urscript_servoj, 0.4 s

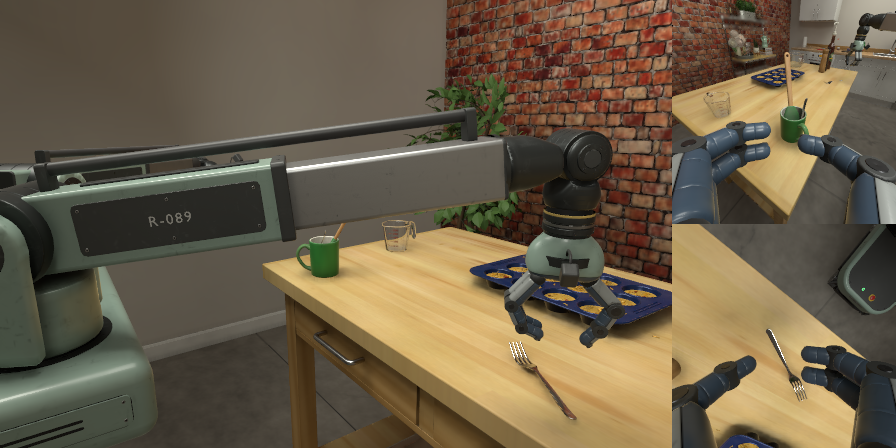R joints 26 96 226 2 -95 -156, 633 -444 121, 2 3 -100, -64 77 1, 45, tips 0 -37 137, 12 24 131, -12 24 131. L joints 48 87 206 72 -103 -8, 600 438 201, 53 -80 -29, -84 -55 -2, 26, tips 0 22 129, 12 -21 131, -12 -21 131. Torso joints 691. Camera 82 -785 421, 51 83 -23, 85 -53 -2
servoj([0.4544, 1.6712, 0.226, 0.0369, -1.6636, -2.7197]) # right
rq_move(165) # right
set_thumb([0.000, -0.037, 0.137]) # right
set_index([0.012, 0.024, 0.131]) # right
set_middle([-0.012, 0.024, 0.131]) # right
servoj([0.8315, 1.5254, 0.206, 1.2576, -1.7946, -0.1388]) # left
rq_move(203) # left
set_thumb([0.000, 0.022, 0.129]) # left
set_index([0.012, -0.021, 0.131]) # left
set_middle([-0.012, -0.021, 0.131]) # left
set_torso([0.691])

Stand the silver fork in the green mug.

servoj([0.4063, 1.5538, 0.252, 0.0471, -1.5446, -2.9321]) # right
rq_move(197) # right
set_thumb([0.000, -0.025, 0.130]) # right
set_index([0.012, 0.021, 0.131]) # right
set_middle([-0.012, 0.021, 0.131]) # right
servoj([0.8859, 1.5196, 0.219, 1.2581, -1.8201, -0.1576]) # left
rq_move(202) # left
set_thumb([0.000, 0.022, 0.130]) # left
